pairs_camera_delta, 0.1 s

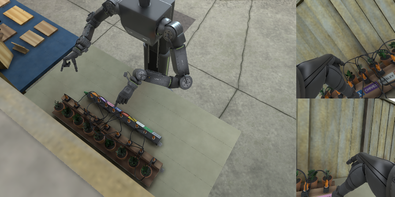R -502 -181 1345, -6 98 18, -85 4 -52, 55, tips 13 -6 104, 13 85 105, 5 36 62, -8 34 56, -18 32 50. L -165 26 1226, -37 75 55, 41 -40 82, 56, tips 12 7 104, 13 -85 105, 5 -37 62, -9 -34 55, -18 -33 50. Base. Camera 1314, 0 -50 -87

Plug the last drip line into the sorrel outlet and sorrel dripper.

done
